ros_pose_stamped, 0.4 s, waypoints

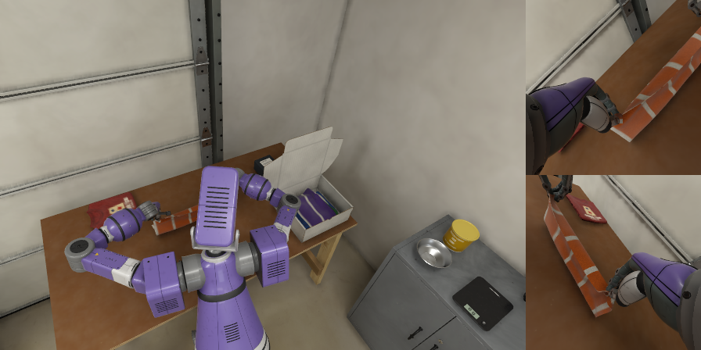R 592 -112 128, 0 0 -100, 73 69 0, 0, tips 15 48 121, 23 54 124, 4 55 124, -12 52 122. L 530 196 128, 1 0 -100, -100 9 0, 0, tips 15 -44 122, 20 -57 125, 5 -54 124, -13 -51 122. Base. Camera -488 106 1390, 65 -28 -70, -32 -94 8
right_pose: {position: {x: 0.5924, y: -0.1116, z: 0.1284}, orientation: {x: 0.396, y: 0.918, z: 0.000, w: 0.001}}
right_gripper: {position: 0.0000}
right_thumb: {thumb_x: 0.0148, thumb_y: 0.0482, thumb_z: 0.1209}
right_index: {index_x: 0.0226, index_y: 0.0537, index_z: 0.1243}
right_middle: {middle_x: 0.0041, middle_y: 0.0554, middle_z: 0.1239}
right_ring: {ring_x: -0.0125, ring_y: 0.0520, ring_z: 0.1217}
left_pose: {position: {x: 0.5298, y: 0.1957, z: 0.1285}, orientation: {x: -0.673, y: 0.740, z: -0.001, w: 0.002}}
left_gripper: {position: 0.0000}
left_thumb: {thumb_x: 0.0154, thumb_y: -0.0438, thumb_z: 0.1223}
left_index: {index_x: 0.0199, index_y: -0.0573, index_z: 0.1252}
left_middle: {middle_x: 0.0047, middle_y: -0.0541, middle_z: 0.1242}
left_ring: {ring_x: -0.0127, ring_y: -0.0511, ring_z: 0.1220}
base: {forward: 0.0000, left: 0.0000, turn_left: 0.000}

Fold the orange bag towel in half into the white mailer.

right_pose: {position: {x: 0.5585, y: -0.1193, z: 0.0958}, orientation: {x: 0.398, y: 0.917, z: -0.002, w: 0.001}}
right_thumb: {thumb_x: 0.0199, thumb_y: 0.0749, thumb_z: 0.1041}
right_index: {index_x: 0.0192, index_y: 0.0341, index_z: 0.1144}
right_middle: {middle_x: 0.0045, middle_y: 0.0471, middle_z: 0.1196}
right_ring: {ring_x: -0.0125, ring_y: 0.0525, ring_z: 0.1217}
left_pose: {position: {x: 0.4959, y: 0.1892, z: 0.0956}, orientation: {x: -0.676, y: 0.737, z: 0.000, w: 0.002}}
left_thumb: {thumb_x: 0.0201, thumb_y: -0.0763, thumb_z: 0.1032}
left_index: {index_x: 0.0197, index_y: -0.0342, index_z: 0.1144}
left_middle: {middle_x: 0.0042, middle_y: -0.0464, middle_z: 0.1200}
left_ring: {ring_x: -0.0127, ring_y: -0.0529, ring_z: 0.1220}
base: {forward: 0.0000, left: 0.0002, turn_left: 0.000}
